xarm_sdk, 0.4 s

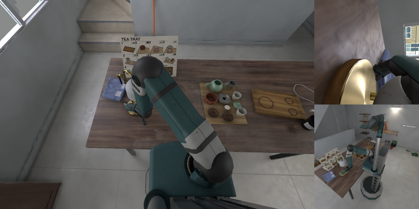R 471 328 19, 60 -11 -79, 18 98 0, 96, tips 13 -25 116, 20 114 119, 3 112 122. Base. Head 0 60. Camera 6 172 848, 50 0 -87, 0 -100 0
arm.set_servo_cartesian([471.0, 328.4, 18.8, -179.9, 37.7, 169.7])
arm.set_gripper_position(850)
arm.move_thumb(13.0, -25.3, 116.4)
arm.move_index(20.3, 114.2, 119.4)
arm.move_middle(3.2, 112.3, 121.7)
base.move(0.0, 0.0, 0.0)
head.move(0.1, 60.0)

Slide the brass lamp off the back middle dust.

arm.set_servo_cartesian([429.9, 406.1, 16.7, -179.8, 37.7, 178.3])
arm.move_thumb(15.9, -4.7, 123.6)
arm.move_index(20.4, 91.8, 126.0)
arm.move_middle(4.3, 102.1, 123.6)
